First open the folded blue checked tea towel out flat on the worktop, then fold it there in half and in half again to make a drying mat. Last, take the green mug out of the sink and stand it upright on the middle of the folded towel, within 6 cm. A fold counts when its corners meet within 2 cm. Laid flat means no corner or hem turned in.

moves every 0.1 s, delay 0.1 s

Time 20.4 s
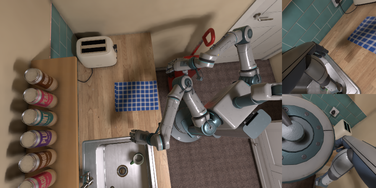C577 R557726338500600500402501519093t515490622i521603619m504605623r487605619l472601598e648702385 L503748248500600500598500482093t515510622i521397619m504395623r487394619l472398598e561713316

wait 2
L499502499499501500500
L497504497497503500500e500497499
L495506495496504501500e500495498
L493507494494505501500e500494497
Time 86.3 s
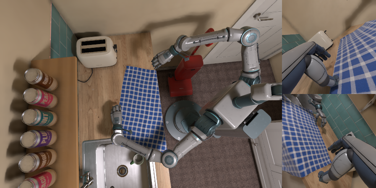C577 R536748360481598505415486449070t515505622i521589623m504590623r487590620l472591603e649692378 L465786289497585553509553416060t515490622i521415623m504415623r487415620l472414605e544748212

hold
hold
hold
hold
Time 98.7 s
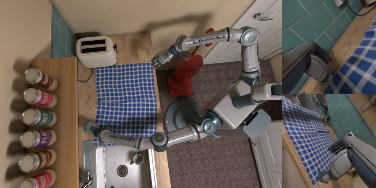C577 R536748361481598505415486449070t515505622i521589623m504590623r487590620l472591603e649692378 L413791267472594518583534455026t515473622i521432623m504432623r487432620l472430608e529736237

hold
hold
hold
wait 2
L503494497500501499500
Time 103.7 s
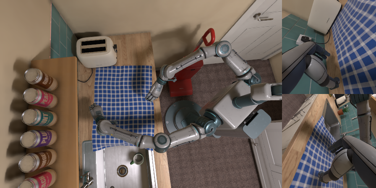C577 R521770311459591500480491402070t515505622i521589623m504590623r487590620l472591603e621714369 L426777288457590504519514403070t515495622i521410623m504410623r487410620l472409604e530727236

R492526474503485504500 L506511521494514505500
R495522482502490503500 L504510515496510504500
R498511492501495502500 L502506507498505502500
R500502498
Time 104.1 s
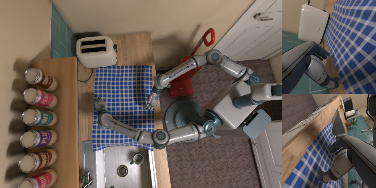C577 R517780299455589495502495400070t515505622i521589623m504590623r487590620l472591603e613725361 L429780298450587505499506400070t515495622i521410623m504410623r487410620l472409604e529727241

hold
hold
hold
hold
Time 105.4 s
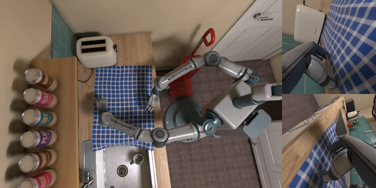C577 R518787299454589494503495400070t515505622i521589623m504590623r487590620l472591603e612728361 L429787300450587506498505400070t515495622i521410623m504410623r487410620l472409604e528729243

R500514499 L500513500
R501508499 L501508500
R501504500 L501504500
hold
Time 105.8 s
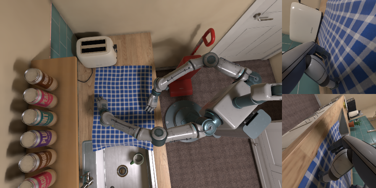C577 R517793298454588494503495400070t515505622i521589623m504590623r487590620l472591603e611731361 L429793300450587506498505400070t515495622i521410623m504410623r487410620l472409604e527732244

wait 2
L499501500
R499502500 L499502500t501500500
Rt502499500
hold
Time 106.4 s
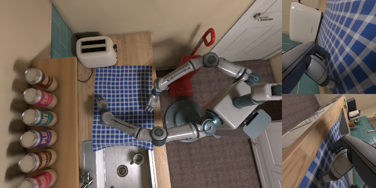C577 R518793299454588495503496400069t514505622i521589623m504590623r487590620l472591603e611731361 L429793300450586506498505400070t514495622i521410623m504410623r487410620l472409604e527732244

hold
Rt501504500i500495500m500495500r500496500l500501500 Lt501495500i500505500m500505500r500504500l500504501
hold
Ri500495500m500495500r500496500 Li500506500m500505500r500504500
Rt501504500i500495500m500495500r500496500l500497501 Lt501496500i500506500m500505500r500504500l500499500
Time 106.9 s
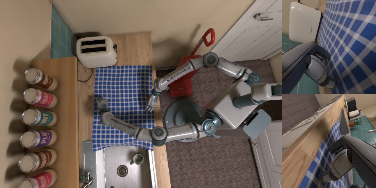C577 R517793299454588495503496400064t514507622i521585623m504586623r487587620l472592603e611731361 L429793300450586505498505400064t514493622i521414623m504414623r487413620l472413605e527732244

Rt501504500i500494500m500495500r500496500l500496501 Li500507500m500505500r500504500
Rt501499500i500494500m500495500r500496500 Lt501502500i500507500m500505500r500504500
Ri500495500m500495500r500495500l500499500 Li500506500m500505500r500505500l500503501
Ri500495500m500495500r500495500l500502500 Li500505500m500505500r500505500l500504501
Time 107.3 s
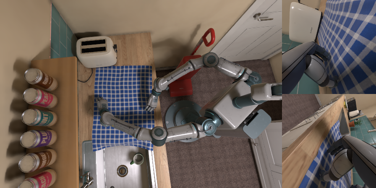C577 R517793299454588495503496400056t513508622i521579623m504580623r487583620l472588604e611731361 L429793300450586506498505400056t514491622i521422623m504420623r487417620l472411604e527732244

Ri500495500m500495500r500495500 Li500505500m500505500r500505500l500504501
Ri500495500m500495500r500495500 Lm500505500r500505500l500504501
Ri500496500m500495500r500495500l500498501 Li500504500m500505500r500505500l500501500
Ri501496500m500495500r500494500l500496501 Li500503500m500505500r500506500
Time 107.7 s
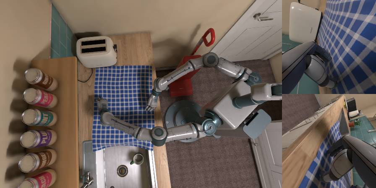C577 R517793299454588495503496400052t513507621i520573623m504574623r487577620l472590604e611731360 L429793300450586506498505400051t514493622i521428623m504426623r487423620l472416606e527732245

Ri501495500m500495500r500494500 Li500503500m500505500r500506500l501500500
Rm500495500r500494500l500497501 Li500503500m500505500r500506500l500499500
Rt502499501i500494500m500495500r500494500l501500500 Li500503500m500505500r500506500l500499500
R500502501i500494500m500495500r500494500 Li500503500m500505500r500506500l500501500
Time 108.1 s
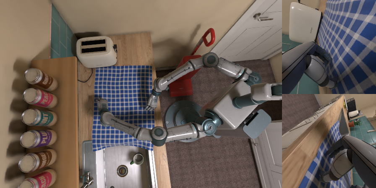C577 R517793298454588494503495400048t514507622i521571623m504568623r487569620l472586605e611732361 L429793300450586506498505400046t514492622i521431623m504432623r487431620l472416606e527732245

Ri500493500m500495500r500494500l500497501 Li500503500m500505500r500506500
Ri500493499m500495500r500494500l500496501 Li500504500m500505500r500506500
Rt502498500i500493499m500495500r500494500l500496501 Li500504500m500505500r500506500l500499500
Ri500494499m500495500r500494500l500496501 Li500504500m500505500r500506500l500498500
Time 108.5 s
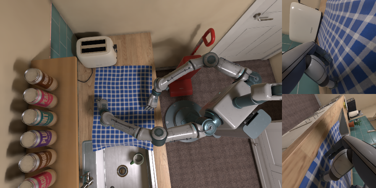C577 R518793298454588495503495400040t513507622i521563623m504562623r487562620l472583606e611731361 L429793300450586506498505400041t514493622i521435623m504438623r487438620l472417606e527732245

Rm500495500r500494500 Li500505499m500505500r500506500l500499500
Ri500496499m500495500r500494500l500497501 Li500505499m500505500r500506500l500502501
Ri500496499m500495500r500494500l500496501 Lm500505500r500506500l500504501
Ri500496499m500495500r500494500l500495501 Li500501500m500505500r500506500l500504501
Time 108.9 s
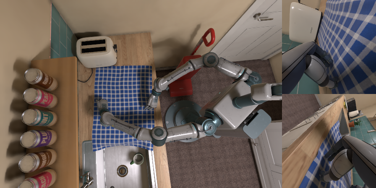C577 R518793299454588495503496400035t513507622i521558622m504556623r487555620l472579607e611731361 L429793300450586506498505400035t514493622i521441622m504444623r487445620l472417606e527732245

Ri500499500m500495500r500494500l500495501 Lm500505500r500506500l500505501
Ri500498500m500495500l501494500 Lm500505500l500505501
Ri500497499m500495500 Lt501502500i500504499m500505500l501505501
Ri500496499l500496500 Ll501505501
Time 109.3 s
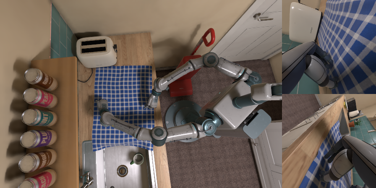C577 R518793299454588495503496400031t513507622i521555621m504551623r487549620l472573608e611731361 L429793300450586506498505400033t514493622i521441622m504449623r487451620l472422607e527732245

Ri500497499l500494500 Li500504499l500505500
Rl500494500 Lt501502501i500503500l500505500
Ri500497499l500495500 Ll500504500
Ri500498500l500496500 Li500503499l500506500
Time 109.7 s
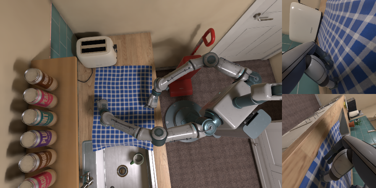C577 R518793299454588495503496400027t513507622i521551620m504547623r487548620l472566608e611731361 L429793300450586506498505400030t513494622i521446621m504453623r488452620l472429608e527732245

Rl500496500 Li500504499l500506500
Rt502504500m500498499l500492500 Lt502502500l500505500
Rt503518498i499494497m500495497l500487498 Ll500505500
Rt504531494i499488494m501492495 Lt502492500m500498499r500496500l500512499
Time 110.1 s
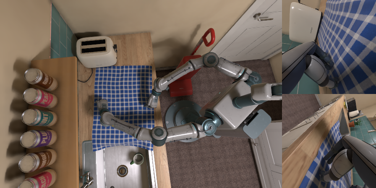C577 R518793299454588495503496400025t513508622i521549619m504546623r487548620l472559608e611731361 L429793300450586506498505400028t513494622i521450620m504453623r488452620l472435608e527732245

Rt504534492i499485493m501492496 Lt503479497i499507497m500501497
Ri499489494m501495497 Lt504466494i499513495m501505496
Rt502517494m500498499 Lt504467491i499514493m501506496
Rt503518493 Lt503477493
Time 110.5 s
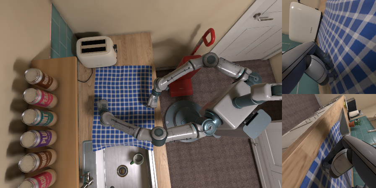C577 R517793299454589495503496400000t515532619i520540616m505540619r487548620l472550606e611732361 L429793300450587505498505400000t516471619i519458616m505455620r488448620l472446607e527732244

Rt500500503i501511504m499509504r500501500l500501501 Lt501487496i500504498m500501500
Rt500500503i501511504m499511503r500503500l500504501 Lt499504503i502490504m499491504l500499500
Rt500503503i501510504 Lt499502503i501490504
Rt500504502i500508503 Lt499500503i500495502m499497503r500504500
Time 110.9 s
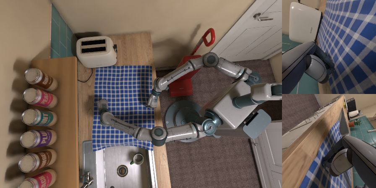C577 R517793299454588494503495400000t515534621i521548618m505547622r487549620l472551606e611732361 L429793300450586506498505400000t516466619i522456617m505456620r488448620l472447607e527732245

Rt500505501i500509503 Lt500496501l500499501
Rt501507500i500499500 Lt500493500
Rt501507500 Lt500494500
Rt501507500m500496501r500497500l500496499 Lt500495501l501505499
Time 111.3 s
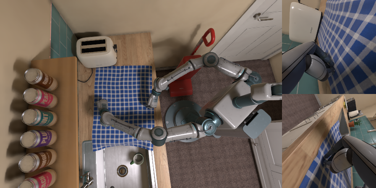C577 R517793299454588495503495400000t514539622i521556621m504551622r487551620l472554607e611731361 L429793300450586506498505400000t515464621i522451619m504453623r487452620l472445607e527732244

Rt501506500i500495499 Lt500495501
Rt501506499i500495498m500496500 Lt500494500
Rt502513495i499494498m500496498 Lt501493500
Rt501502499i499500500m500501499r500503499l500504501 Lt501492499
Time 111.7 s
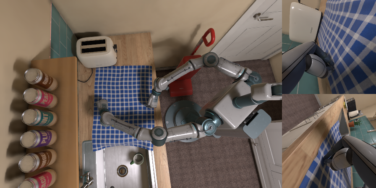C577 R518793299454588495503495400000t514542623i522551620m504550624r487548620l472550606e611731361 L429793300450586506498505400000t514460623i522450620m504452623r488452620l473450606e527732244

Lt501492499
Rm500501499 Lt502489496i499506498m500504499
Rt503514494i500494498m500497498 Lt503478489i498512495m501508497
Rt504519491i500491497m500495497 Lt505468480i497517491m501511494
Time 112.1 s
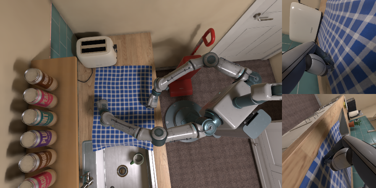C577 R518793299454588495503495400000t513542623i521552620m504551623r487551619l472554607e611732361 L429793300450586506498505400000t514457623i522450620m504451624r488452620l473450606e527732244

Lt506467479i497517491m501511493
Rt502508497i499497499m501498499 Lt506469481i496516492
Rt501500500i499501500m501500500 Lt505472483i497515492m499511494
Rt502501499i499500500 Lt504480490i498512495m499508496
Rt503515493i499493497m500496498 Lt503486493i498508496m499506497
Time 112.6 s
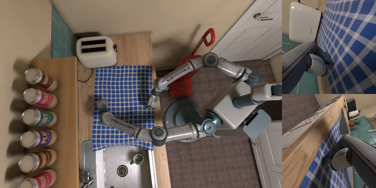C577 R517793299454588494503495400000t513544622i521551620m504551623r487551619l472554607e611732361 L429793300450587506498505400000t514454622i522451619m506451624r488452620l473450606e527732244

R499498500t505524488i499488495m500493496 L500497500
R500492500t506529484i499485494m501491496 L500492500i499509496
R500490500t506529483i499484493m501491496e500501502 L500491500t504483492i500510496m500507497
R500494500t505521489i499488495m501493497e501510504 L501495500t504480490i500511495m500508496
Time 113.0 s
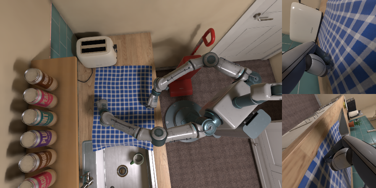C577 R517793299454589494503495400000t513546621i521551620m504551623r487551619l472554607e611731361 L429792300450587506498505400000t513456622i520450619m504451624r488452620l473450606e527732244

Re501514504 Lt505477488i498513494m501509495
Rt505518491i500491497m500494497e501517504 Lt501501500i498497501m501497499r500496500l500496501
R499500500500502498500t504514493i500495498m500497498r500503501l500502500e500516502 L501499500500500499500t501505502i497493502m500495500r500494501l499494501e500502498
R499500500499504495500t503495500i500511503m500509501r499516503l497512501e500510498 L506498501500499495500t500519503i498482504m498480503r499484502l497484502
